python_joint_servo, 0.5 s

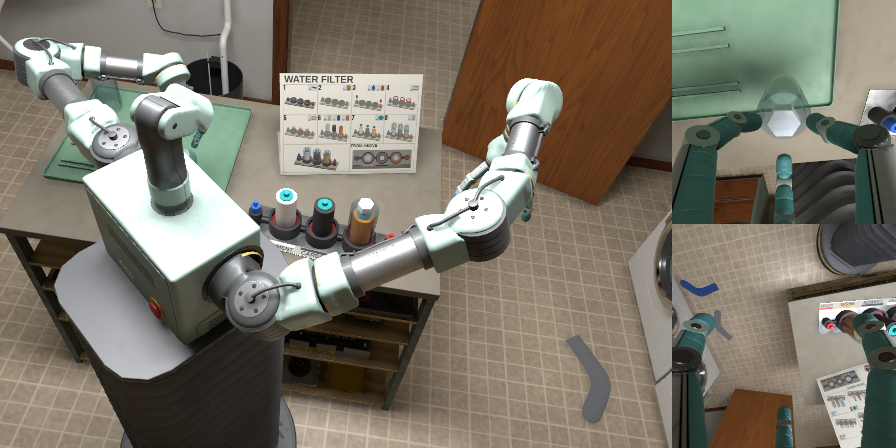R joints 117 31 -108 59 -111 122 74, 599 -283 435, 0 0 -100, 0 100 0, 142, tips 0 -82 147, 71 41 147, -71 41 147. L joints 99 94 -111 127 -127 96 -21, 294 454 179, 0 -1 -100, 90 -44 0, 51, tips 0 34 147, 29 -17 147, -29 -16 147. Torso joints 493. Base. Camera -267 -609 1321, 48 41 -78, 73 -68 9
right.servo_j([2.045, 0.540, -1.887, 1.030, -1.933, 2.135, 1.290])
right.gripper.move(0.142)
right.move_thumb(0.000, -0.082, 0.147)
right.move_index(0.071, 0.041, 0.147)
right.move_middle(-0.071, 0.041, 0.147)
left.servo_j([1.725, 1.633, -1.941, 2.214, -2.210, 1.677, -0.365])
left.gripper.move(0.051)
left.move_thumb(0.000, 0.034, 0.147)
left.move_index(0.029, -0.017, 0.147)
left.move_middle(-0.029, -0.016, 0.147)
torso.move(0.493)
base.move(0.000, 0.000, 0.000)

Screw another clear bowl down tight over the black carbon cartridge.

right.servo_j([2.045, 0.540, -1.887, 1.031, -1.933, 2.135, 1.291])
left.servo_j([1.718, 1.630, -1.945, 2.216, -2.221, 1.670, -0.347])
left.move_thumb(0.000, 0.035, 0.146)
